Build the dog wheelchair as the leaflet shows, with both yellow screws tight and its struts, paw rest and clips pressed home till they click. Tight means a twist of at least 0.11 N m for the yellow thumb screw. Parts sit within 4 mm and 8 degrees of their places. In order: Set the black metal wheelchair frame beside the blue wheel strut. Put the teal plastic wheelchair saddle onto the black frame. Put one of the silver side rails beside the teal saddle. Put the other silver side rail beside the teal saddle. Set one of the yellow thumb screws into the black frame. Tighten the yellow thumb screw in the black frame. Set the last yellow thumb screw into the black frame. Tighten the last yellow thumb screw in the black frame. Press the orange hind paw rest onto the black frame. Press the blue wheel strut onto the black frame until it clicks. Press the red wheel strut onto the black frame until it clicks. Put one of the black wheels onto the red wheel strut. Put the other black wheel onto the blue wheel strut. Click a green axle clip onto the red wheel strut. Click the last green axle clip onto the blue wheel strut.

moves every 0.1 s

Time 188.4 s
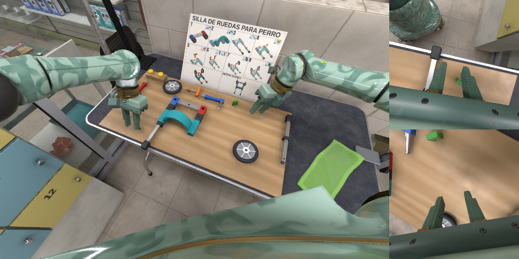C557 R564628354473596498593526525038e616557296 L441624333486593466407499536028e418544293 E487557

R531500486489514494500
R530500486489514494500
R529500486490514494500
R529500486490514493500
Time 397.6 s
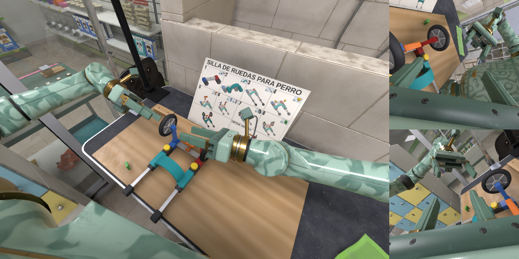C550 R497586321412511547546550573056e606563263 L470590337583538458500425433110e386563299 E522550

R525503514502518503500 L503501488515511497500
R526507514501519501500 L503501487515511497500
R526510513500519499500 L504501487515511496500
R526512512499519497500 L503503488515511497500
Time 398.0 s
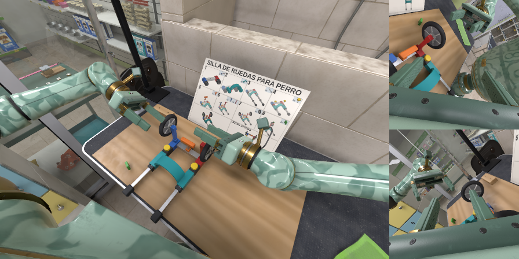C550 R507589327426510567561550561056e609557263 L471591332578543455487440421110e386563299 E522550

R526514510498519495500 L503504489515511497500
R527516509497518493500 L503507489515511497500
R527518507496517492500 L503510489515511497500
R526520505495516491500 L503511489515511497500
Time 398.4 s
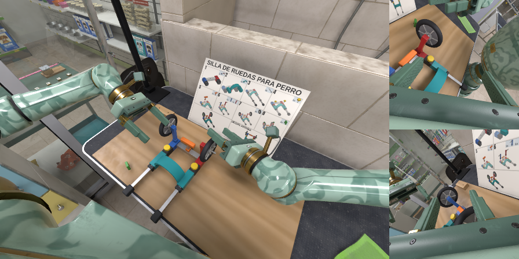C550 R521598331451520584581545537056e609556263 L473595327571551453468463413110e386563299 E522550

R526521504494515490500e497497504 L503511489515511497500
R526522502493514488500 L502516490515511497500
R526523501492513488500 L502522491515511497500
R525525499491511488500 L502529492514510496500
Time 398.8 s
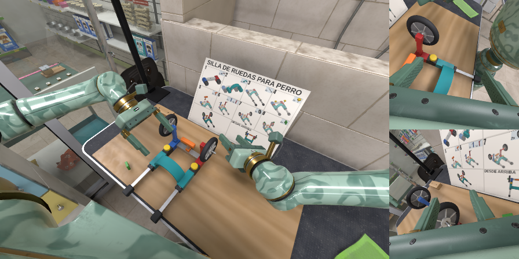C550 R532607332473536589593532515056e608555264 L474603323566559454452485413110e386564298 E522550

R524526497491510487500 L502535493514509497500
R523528496490509486500 L502532495512508498500
R523530495489508487500 L501524497508506498500
R522531494488507487500 L500513499504503499500
